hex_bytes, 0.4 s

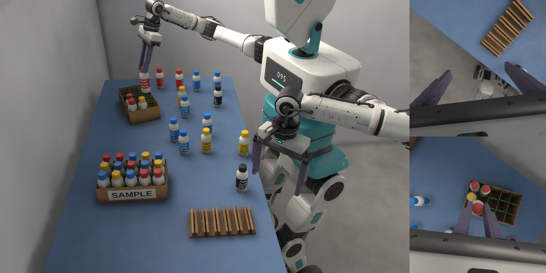R -263 678 1405, -26 95 -16, -51 1 86, 26. L 205 706 746, 0 100 0, -78 0 63, 128. Base. Camera 919, 0 60 80, 100 0 0

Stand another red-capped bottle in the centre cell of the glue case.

8ADB1583A74C7F7A43FFF800800800800800800000800800800
